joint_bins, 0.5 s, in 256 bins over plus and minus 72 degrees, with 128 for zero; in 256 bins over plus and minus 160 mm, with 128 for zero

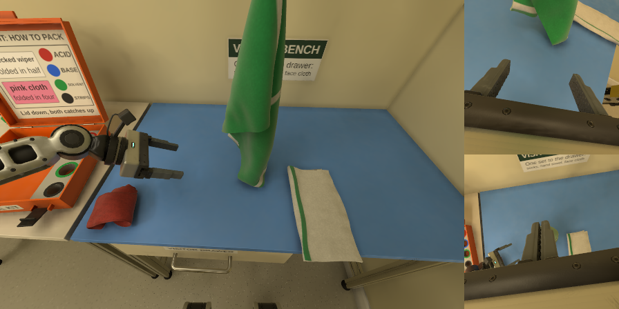R joints 133 13 -82 64 92 -104 50, 498 -63 1367, 57 -2 -82, 2 -100 4, 2. L joints 53 67 -73 110 116 -35 -57, 433 150 922, 26 -79 -56, -95 -31 0, 90. Torso joints 422. Base. Head 0 48. Camera 119 0 1293, 67 0 -74, 0 -100 0

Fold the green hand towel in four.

128 128 128 128 128 128 128 10 128 128 128 128 128 128 128 209 128 128 128 128 128 128
